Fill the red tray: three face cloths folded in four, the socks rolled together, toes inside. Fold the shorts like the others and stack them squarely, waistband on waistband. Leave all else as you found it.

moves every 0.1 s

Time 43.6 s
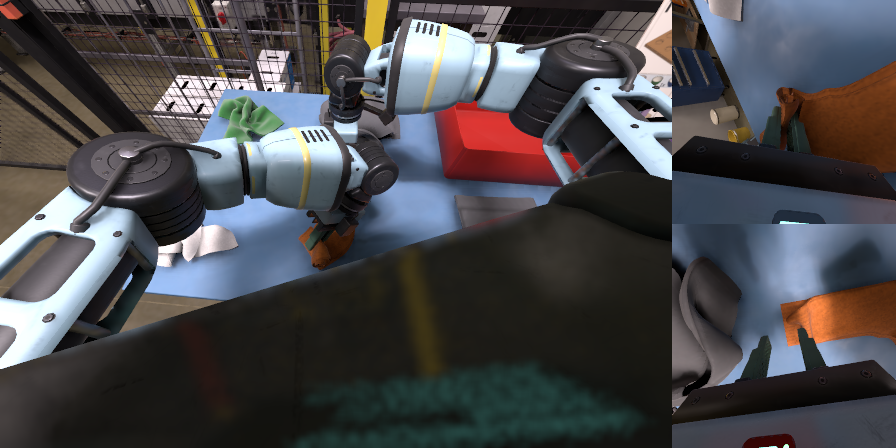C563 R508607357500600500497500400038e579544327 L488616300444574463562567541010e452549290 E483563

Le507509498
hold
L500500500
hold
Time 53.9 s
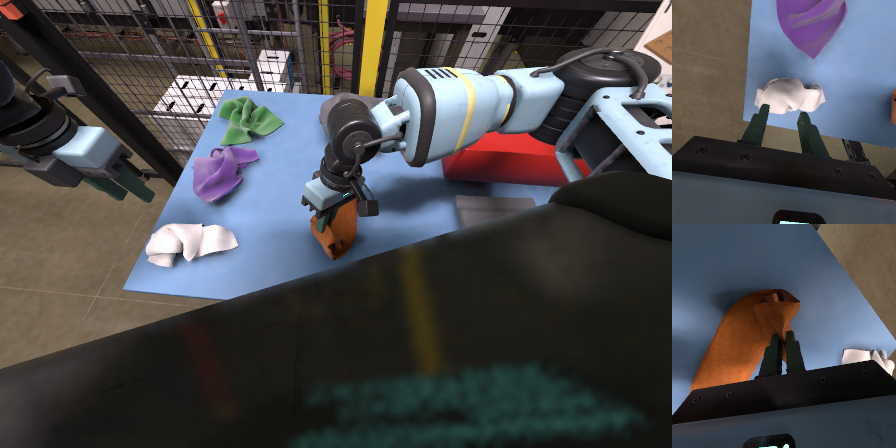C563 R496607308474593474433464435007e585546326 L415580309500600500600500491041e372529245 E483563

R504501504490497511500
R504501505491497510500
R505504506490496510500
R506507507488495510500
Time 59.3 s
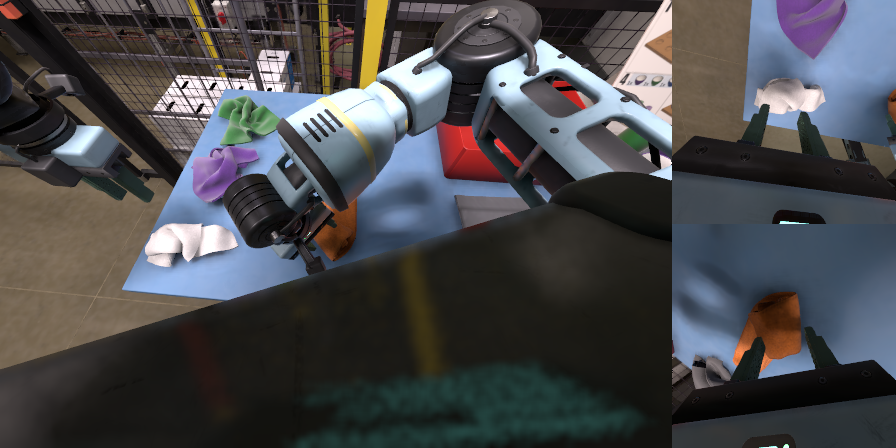C563 R496610304531591527433542439056e543536325 L415580309500600500600500491041e372528245 E483563

R501509499505503496500
R504510502e496503498
R505511503e501502500
R504510503
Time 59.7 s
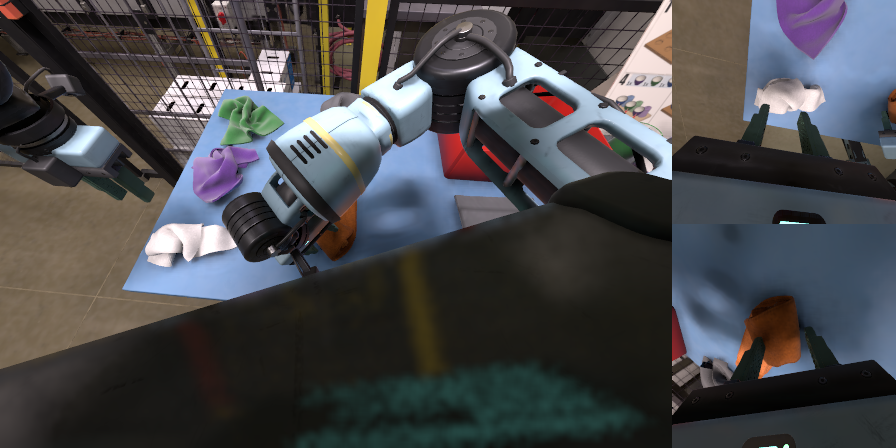C563 R497614305536588531433547443056e540538324 L415580309500600500600500491041e372528245 E483563

R502506502
R501502501500501500489
R501501501
R501502501500500500478
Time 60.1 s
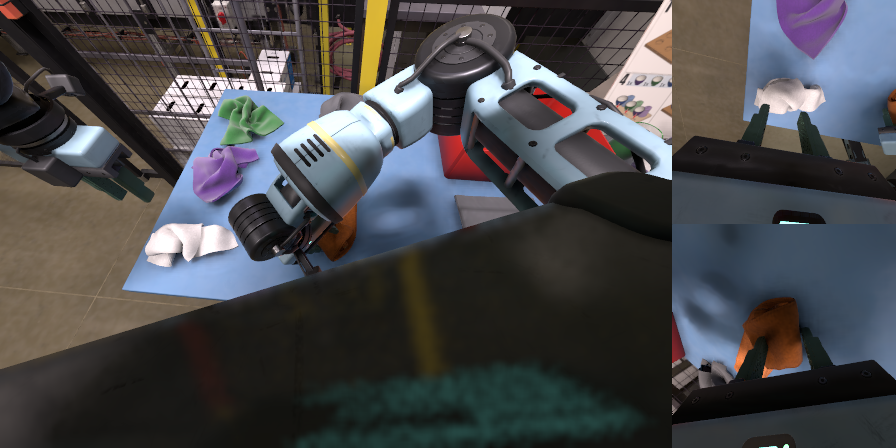C563 R498616305536588530432547443045e540539324 L415580309500600500600500491041e372528245 E483563

R501503501
R501503501500500500490
R502502501
R502502501500500500490
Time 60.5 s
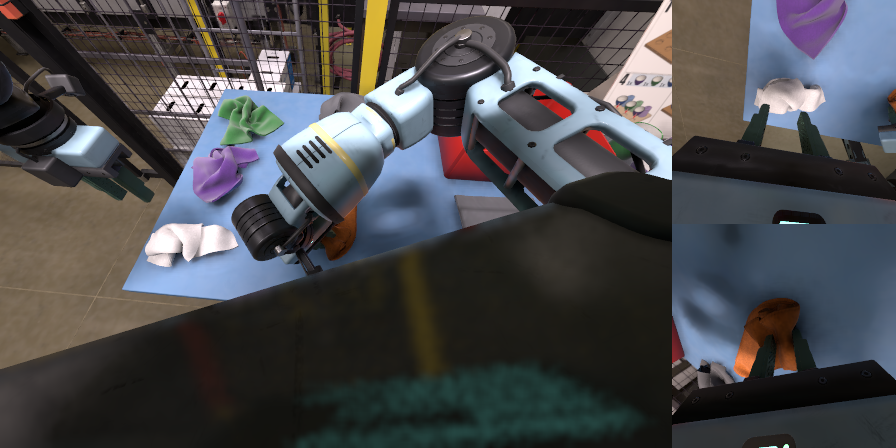C563 R498617306536588530432547443024e541539325 L415580309500600500600500491041e372528245 E483563

R501502502500500500490
R501503502500500500492
R502503501500500500492
R502503501500500500494
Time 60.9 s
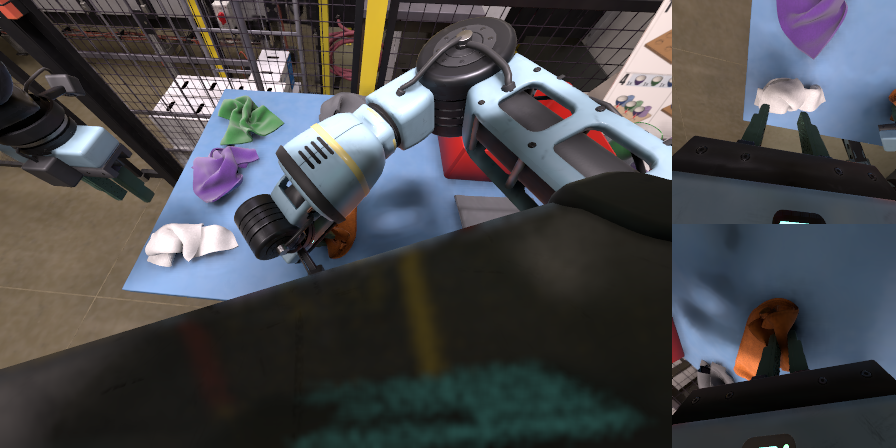C563 R499617306536588530432547443012e541540325 L415580309500600500600500491041e372528245 E483563

R501503501500500500494
R501503501499500500494
hold
R501502501499500501500
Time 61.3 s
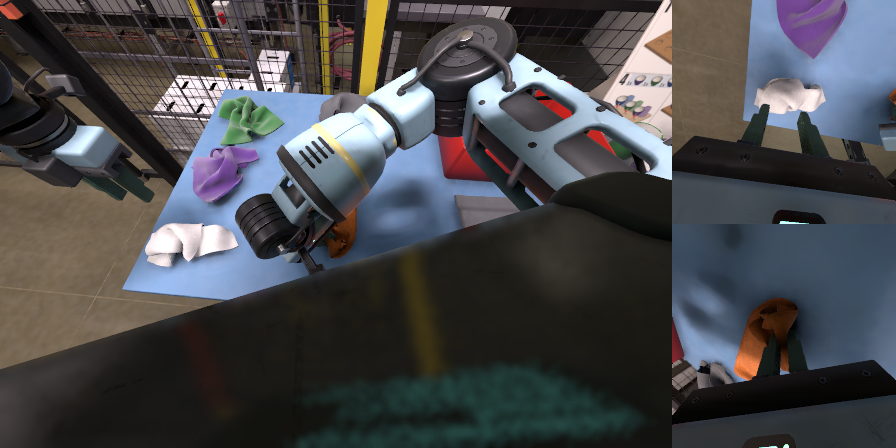C563 R499618306536588530432547443011e541540325 L415580309500600500600500491041e372528245 E483563

R502496502497500504500
R504490503493500508500
R505487503491500510500
R505486504491499510500
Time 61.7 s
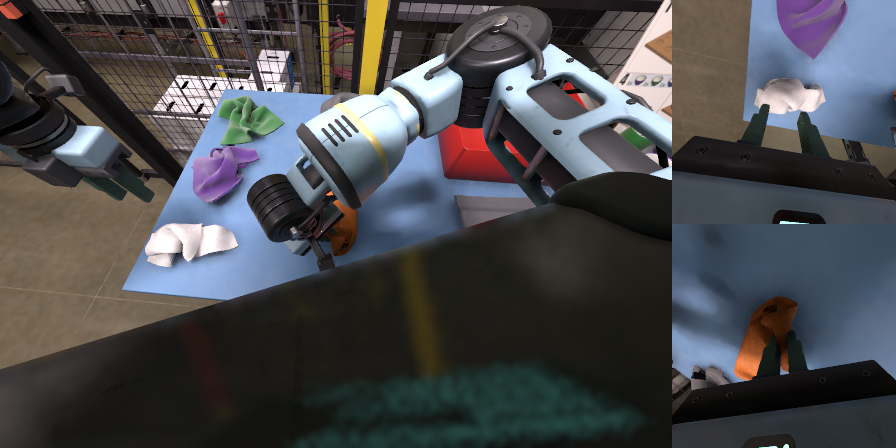C563 R500614307527594522428535440011e551538327 L415580309500600500600500491041e372528245 E483563

R505487505491496509500
R506490505491493509500
R506491506491491509500
R507492506491490509500
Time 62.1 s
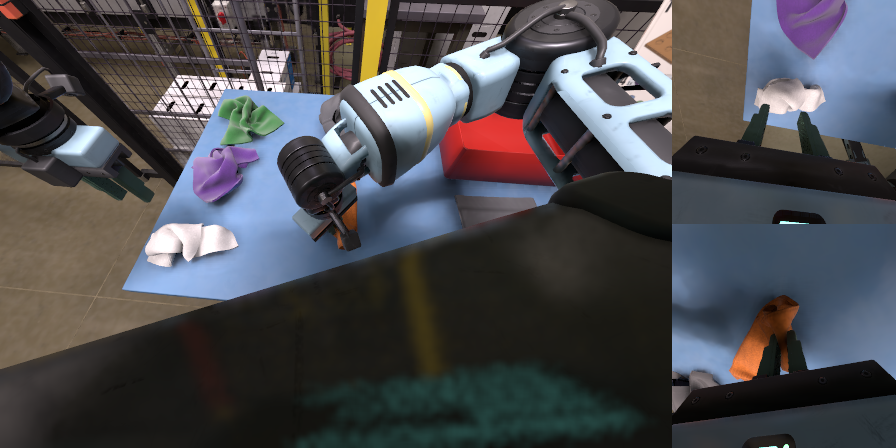C563 R503609310512599511431516430011e567536329 L415580309500600500600500491041e372528245 E483563

R507491506491491509500
R507492506490491509500
R505497508489491508500
R502501510488491507500
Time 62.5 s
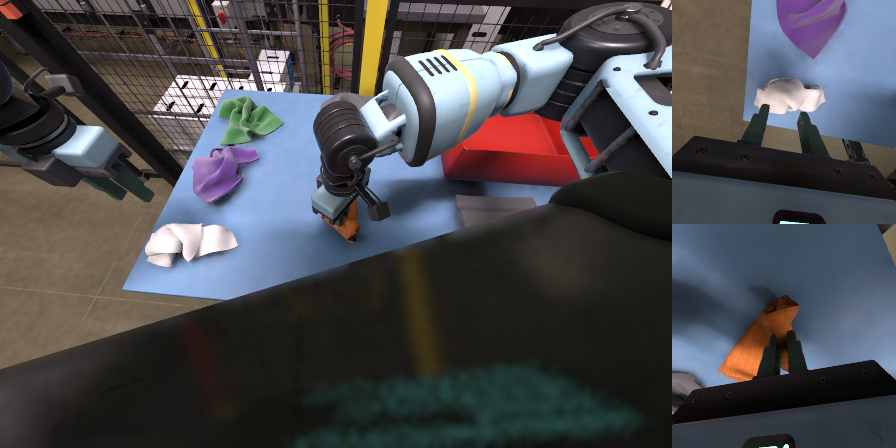C563 R506606313498600497441496420011e581537328 L415580309500600500600500491041e372528245 E483563

R501502510488491507500
R501502511488491508500
R502503511488490507500
R502503511488490507500e506506498
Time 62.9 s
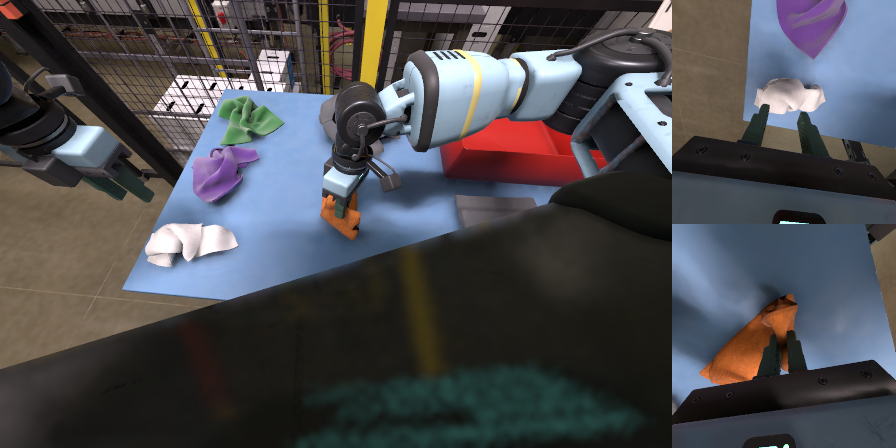C563 R506607317490597477454475415010e588542326 L415580309500600500600500491041e372528245 E483563

R501502511488491507500e505507498
R501502511489491507500
R500504509489491506500
R499505509489490504500
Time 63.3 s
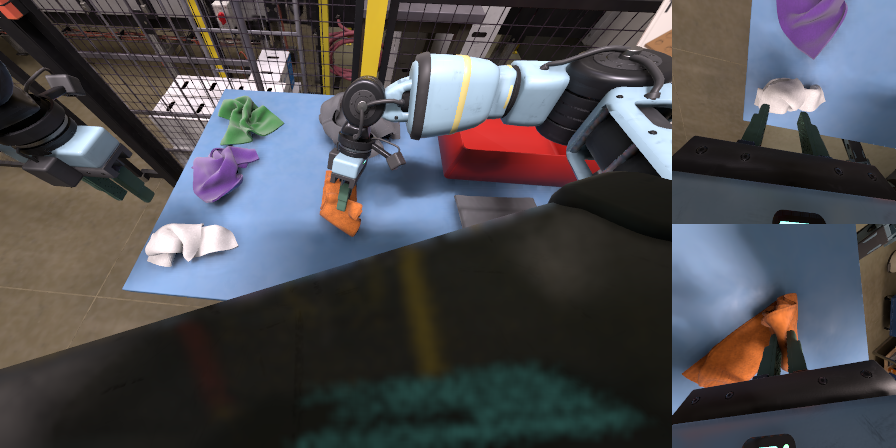C563 R507608322485590459469456416010e589546325 L415580309500600500600500491041e372529245 E483563

R499506509489490503500
R499506509489491503500
R499506509489491503500
R499507509489491503500
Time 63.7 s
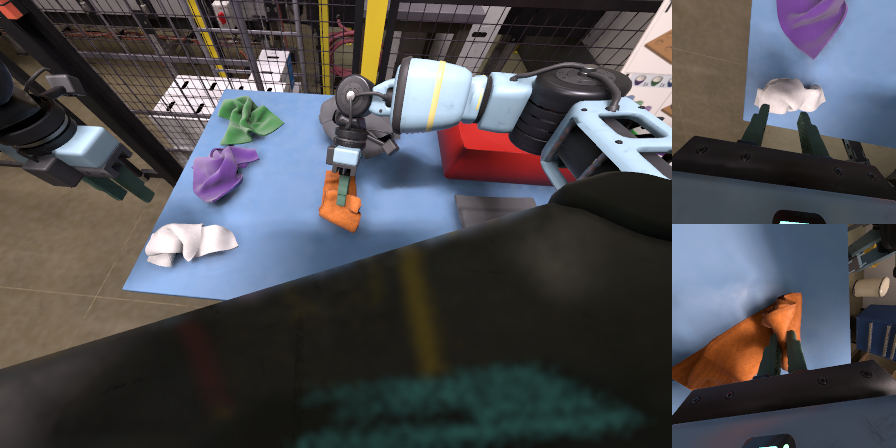C563 R506611326488581442483441421010e582551326 L415580309500600500600500491041e372528245 E483563

R499508506489494502500
R500510502491498501500
R500507500495500501500
hold
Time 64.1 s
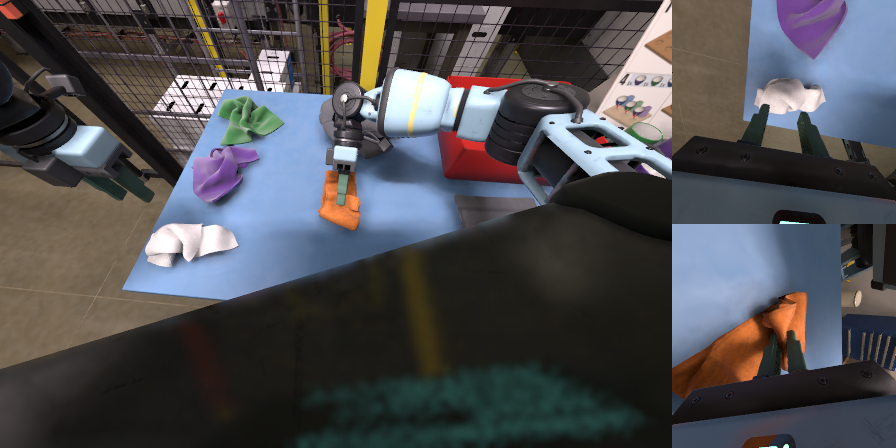C563 R506615327489572432489431429010e576556326 L415580309500600500600500491041e372528245 E483563

hold
hold
R500499501500500500510
R501498501
